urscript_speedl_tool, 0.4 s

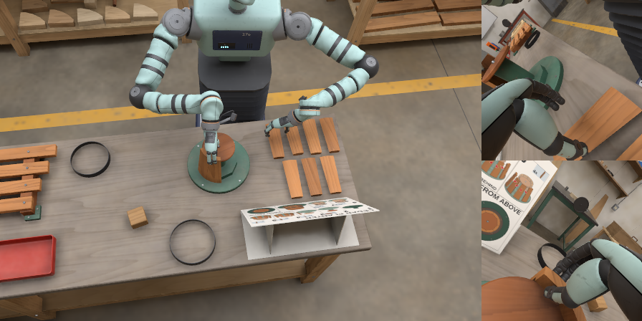R -33 1386 701, 9 97 -21, -15 -20 -97, 14, tips 14 23 104, 18 51 105, 4 49 105. L 213 1491 880, -1 100 0, 99 1 14, 60, tips 12 -3 104, 17 -76 105, 3 -76 105. Base. Camera 2381, 4 89 45, 100 -4 0

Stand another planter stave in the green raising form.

speedl(in_tool([0.001, 0.002, -0.037, 0.00, 0.00, 0.00]), a=5) # right
rq_move(161) # right
set_thumb([-0.003, -0.013, 0.000]) # right
set_index([0.000, 0.020, 0.000]) # right
set_middle([0.000, 0.025, 0.000]) # right
speedl(in_tool([0.000, 0.000, 0.000, 0.00, 0.00, 0.00]), a=5) # left
rq_move(63) # left
set_thumb([0.000, 0.000, 0.000]) # left
set_index([0.000, 0.000, 0.000]) # left
set_middle([0.000, 0.000, 0.000]) # left
set_base([0.000, 0.000, 0.000])
